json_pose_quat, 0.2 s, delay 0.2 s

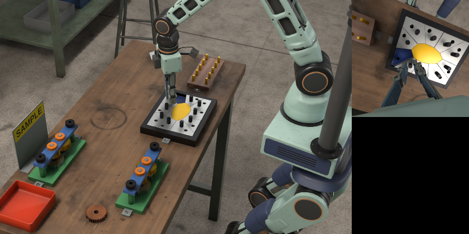R 461 72 54, -5 -5 -100, -71 71 0, 20. Base. Camera -248 1374 1126, 37 -70 -62, -87 -49 3
{"arm": {"position": [0.461, 0.072, 0.054], "rotation": [0.033, 0.382, -0.923, 0.012], "gripper": 0.020}, "base": [0.000, 0.000, 0.000]}

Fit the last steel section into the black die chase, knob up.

{"arm": {"position": [0.462, 0.072, 0.065]}}
